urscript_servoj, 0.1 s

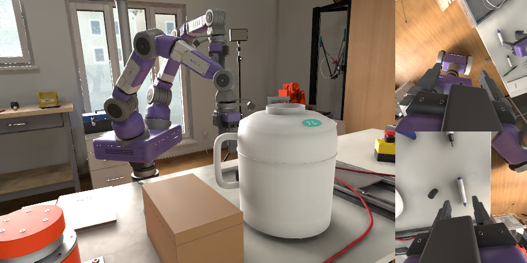R joints 0 36 -12 85 -15 57 134, 514 -281 881, 0 0 -100, -70 72 0, 52. L joints -36 33 3 67 -17 92 40, 428 -40 1117, 0 0 -100, 0 -100 0, 94. Torso joints 137. Camera 711 -1111 1134, -33 92 -22, 94 33 -5
servoj([0.0018, 0.6277, -0.2139, 1.4869, -0.2615, 0.9961, 2.3353]) # right
rq_move(114) # right
servoj([-0.6361, 0.5788, 0.0490, 1.1732, -0.2971, 1.6135, 0.7009]) # left
rq_move(0) # left
set_torso([0.137])

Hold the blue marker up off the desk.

servoj([0.0136, 0.6580, -0.2195, 1.5109, -0.2604, 0.9332, 2.3358]) # right
servoj([-0.6359, 0.5799, 0.0490, 1.1721, -0.2968, 1.6140, 0.7006]) # left
